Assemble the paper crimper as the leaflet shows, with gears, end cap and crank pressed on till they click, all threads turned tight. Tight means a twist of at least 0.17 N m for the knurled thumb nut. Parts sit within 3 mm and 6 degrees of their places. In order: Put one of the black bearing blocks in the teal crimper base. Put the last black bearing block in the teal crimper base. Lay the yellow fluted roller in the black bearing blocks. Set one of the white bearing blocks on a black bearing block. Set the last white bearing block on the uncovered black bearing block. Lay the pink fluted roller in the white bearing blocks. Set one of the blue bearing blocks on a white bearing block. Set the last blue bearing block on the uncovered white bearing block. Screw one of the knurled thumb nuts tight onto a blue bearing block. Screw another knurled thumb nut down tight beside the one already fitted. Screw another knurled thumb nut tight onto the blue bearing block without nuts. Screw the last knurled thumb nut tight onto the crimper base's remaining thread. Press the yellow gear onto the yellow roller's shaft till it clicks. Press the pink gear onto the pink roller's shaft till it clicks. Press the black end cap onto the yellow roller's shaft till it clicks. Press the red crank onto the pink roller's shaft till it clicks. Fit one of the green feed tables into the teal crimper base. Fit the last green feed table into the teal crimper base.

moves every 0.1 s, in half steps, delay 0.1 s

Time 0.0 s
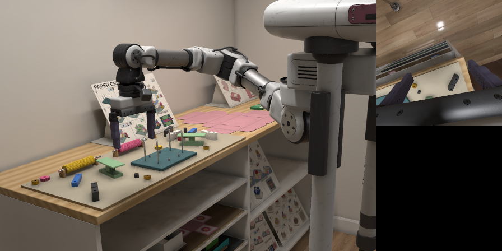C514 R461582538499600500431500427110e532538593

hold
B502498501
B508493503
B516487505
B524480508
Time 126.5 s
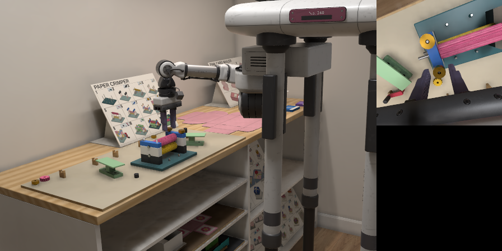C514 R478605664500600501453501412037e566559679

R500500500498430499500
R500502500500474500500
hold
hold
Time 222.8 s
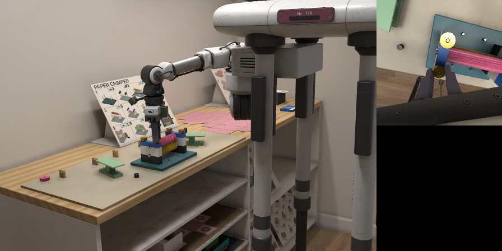C514 R468606624500600501518499598022e545537670

hold
hold
hold
hold
R500500500500498500516
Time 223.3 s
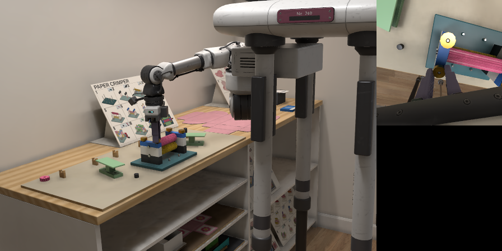C514 R468606624500600501514499599022e545537670

hold
hold
hold
hold
hold
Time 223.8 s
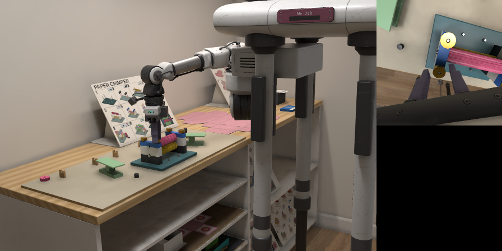C514 R468606624500600501514499599038e545537670

R500484503502502501500
R500456507503506502500e507502500
R495452528511524505514e512502501
R491474560523550509500e513498499
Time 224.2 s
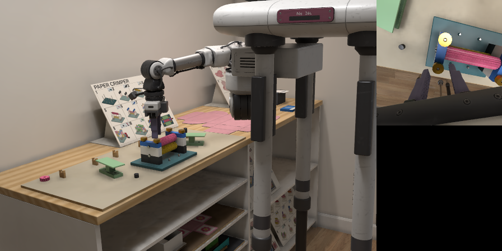C514 R468599626498600504521496598038e546537670

R489496581531568512500e510496500
R490506586534574514500e504490498
R492508587534576517500e493502500
R495508587536576516500e483500500
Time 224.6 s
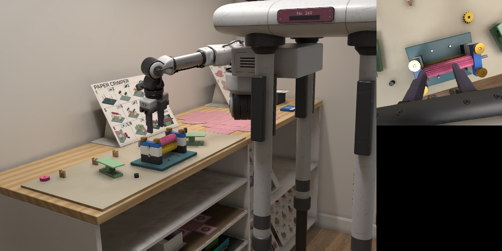C514 R466599644497596529569481570052e547537670

R495510587534576514500
R495508587536574516500
R497508584536574516500
R497508584536576516500
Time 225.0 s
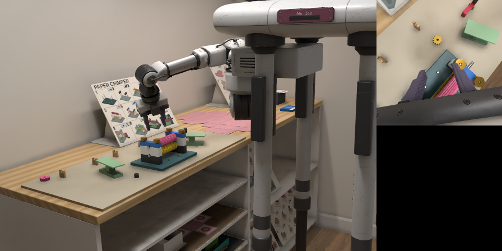C514 R466600663509586551596479518052e541533669

R498508582534576514500
R499508580534574514500
R499526573532568513500e443512497
R499556560529558511500
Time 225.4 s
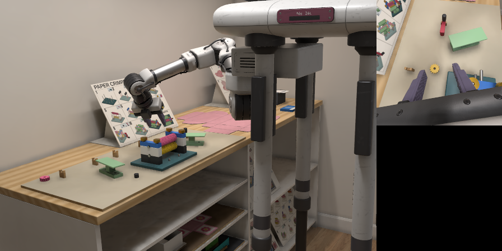C514 R466604680531574559592492461052e530534668

R500572542521542508500
R500570520509520504500
R499550504
hold
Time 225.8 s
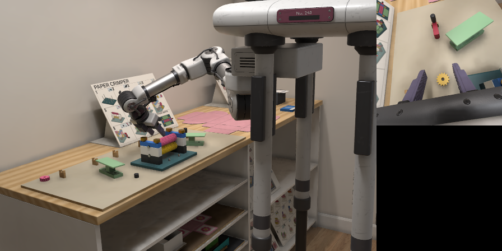C514 R466617685540570559583500444052e523543669

R498506499
R500500500
hold
R502512501
R502532501502500501500
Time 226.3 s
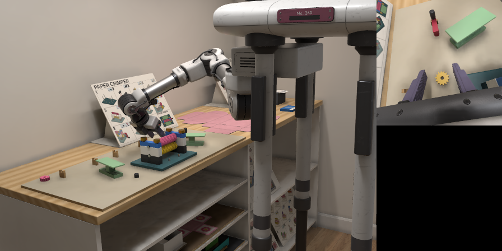C514 R465618685540570559583500444052e523544670

R502546501
R500546500
R500534500500500500460
R500516500500500500460
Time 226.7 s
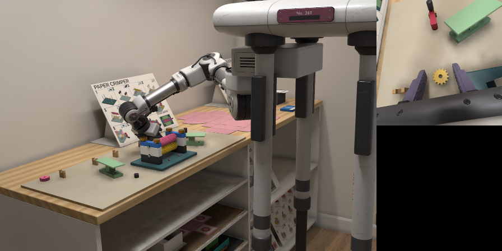C514 R466627686540570559583500444052e521549670

R500504500500500500460
R500500500500500500460
R500500500500500500468
hold
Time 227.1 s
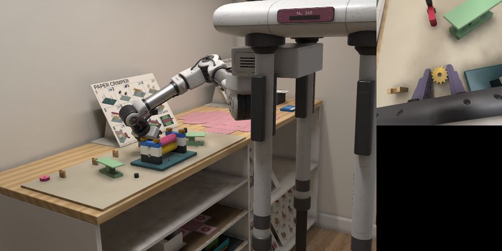C514 R466628686540570559583501444030e521549670

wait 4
R502474501499500502500
R503448500496500502500
R511430495486500510500
R520432492476500517500
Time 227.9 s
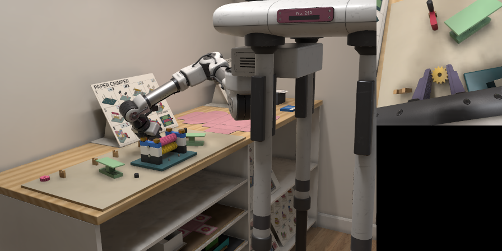C514 R466621685539572558583501444030e527543670

R529458491465502524500
R531492488459502527500
R532512486456500528500
R532516486456500530500
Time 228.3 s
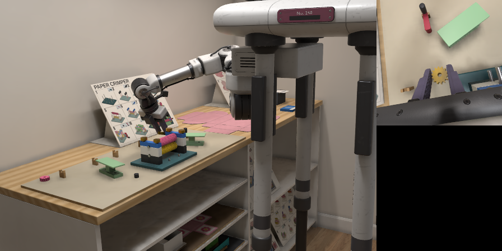C514 R472614683524590536583501444030e548543672

R530516485456500530500
R530516485456500530500
R530516485456500530500
R530514485456500530500
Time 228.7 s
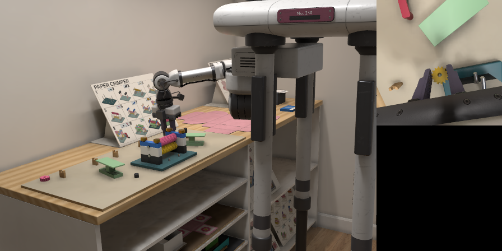C514 R479617680502600505583501444030e570555671

R530510485458500529500e573580481
R530510485456500528500
R532510486456500528500
R532508486456500530500
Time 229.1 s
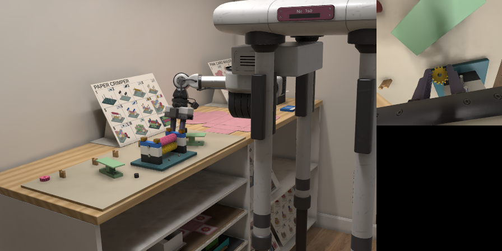C514 R487620676478593470582501443030e584572666

R532506486456500530500
R529506484459500527500
R513504478469500520500
R500502473482498512500
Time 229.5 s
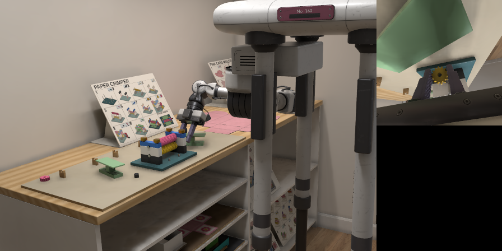C514 R492621673462576447582501443030e592586659

R495502479491498506500
hold
hold
hold
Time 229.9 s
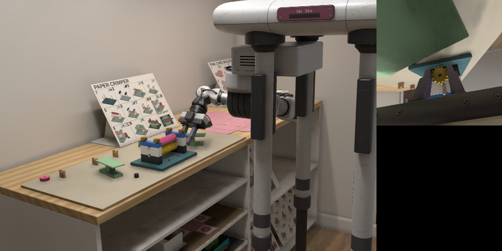C514 R491621670459571443582501443030e592589658

R500500497
R499500494
R497500493
R496500495
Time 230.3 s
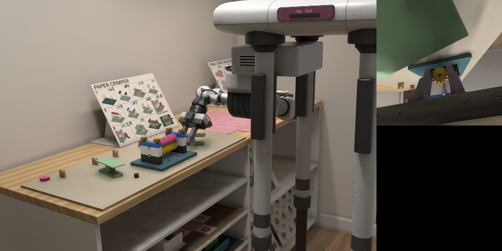C514 R491621669459571443582501443030e592589658

R496500495
R496500495
R495500494
R495500494
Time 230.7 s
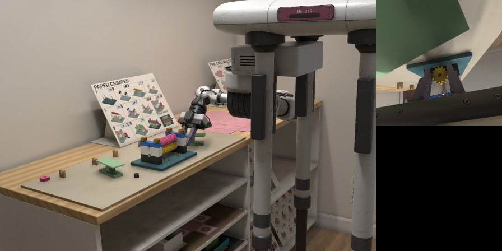C514 R490621668459571443582501443030e592589658

R496500495
R496500495
R497500493
R496500492
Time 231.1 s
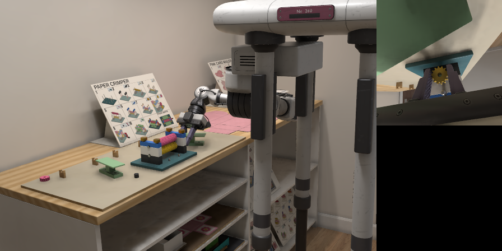C514 R489621667459571443582501443030e592589658

R496500492
R495500494
R495500494
R494500491
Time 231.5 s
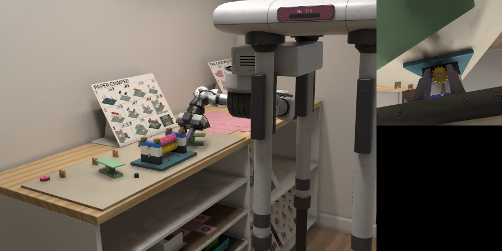C514 R488622665459571443582501443030e592589658

R494500491
R495500494
R495500494
R496500492
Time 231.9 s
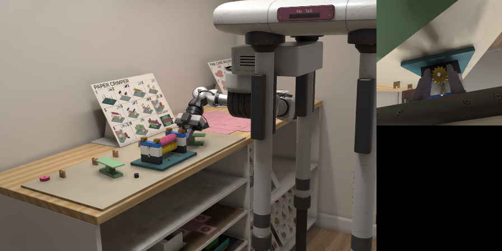C514 R487622664459571443582501443030e592589658

R496500492
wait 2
R501500498
R500500500500500500516
R500500500
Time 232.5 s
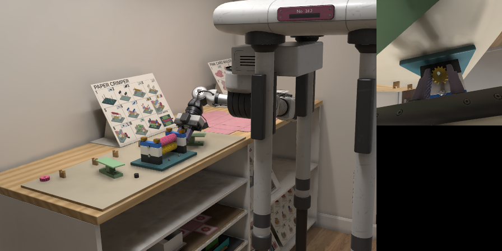C514 R487621663459572444582501443030e592589658

hold
hold
R503496502
R513478516
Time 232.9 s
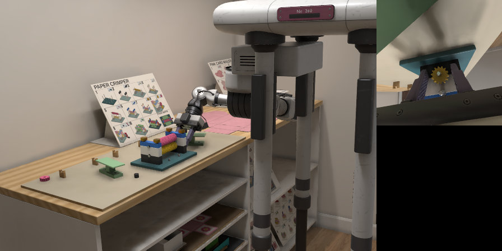C514 R487621663459572443582501443046e592589658

R521456532
R516428529503498500500
R503410517506498499500
R475414494514494498500e474442526
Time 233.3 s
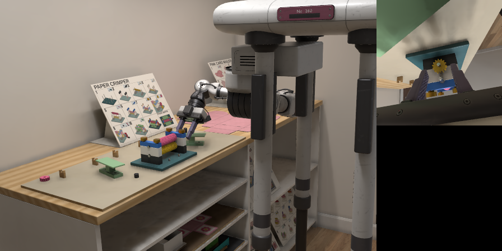C514 R490610668460572444582502443046e592580660

R447432475523492495506e457436533
R425464461530490492500e439440538
R416492452533488492500
R413510450533488492500
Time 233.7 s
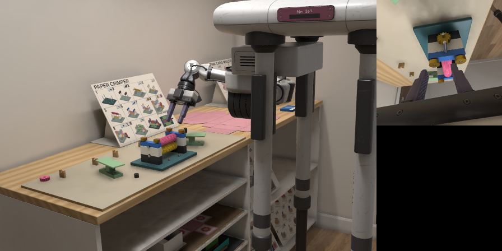C514 R478598662467583456586508450046e580567668

R411518449533488492500
R411518449535488493500
R412518447535488493500
R413518450535488493500
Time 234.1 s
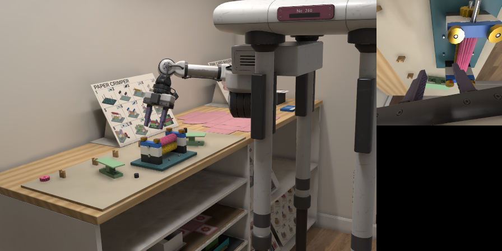C514 R458601651476594476591513461052e558555674

R413518450533488492500e374454501
R412518452532490493500e368458489
R410516451533490494500e366458478
R412514452535488493500e362462466
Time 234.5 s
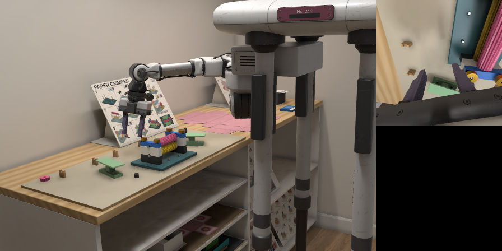C514 R439605641483599498595515472052e530545672

R413514450535488493500
R411516449535488493500
R410514451535488493500
R410514451535488493500
